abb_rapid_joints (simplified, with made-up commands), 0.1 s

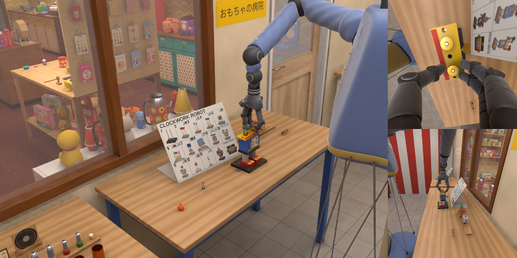R joints 103 48 -124 127 -65 -8 -162, 572 -264 199, 0 0 -100, 83 -56 0, 30, tips 0 -27 176, 15 25 178, -15 26 178. Torso joints 886. Base. Camera 20 1373 1000, 43 -80 -42, -89 -46 -5
MoveAbsJ [102.8,48.2,-124.3,126.7,-65.0,-7.6,-161.7], v10, fine, tool0;
g_MoveTo 30.3;
Set_thumb [0.0,-27.3,176.3];
Set_index [15.2,25.4,177.9];
Set_middle [-15.2,25.6,178.3];
Set_torso [886.1];
Set_base [0.0,0.0,0.0];

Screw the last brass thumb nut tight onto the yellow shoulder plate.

MoveAbsJ [102.8,48.2,-124.3,126.7,-65.0,-7.7,-161.6], v10, fine, tool0;
g_MoveTo 21.2;
Set_thumb [0.0,-23.2,176.3];
Set_index [15.2,20.4,177.9];
Set_middle [-15.2,19.7,178.3];
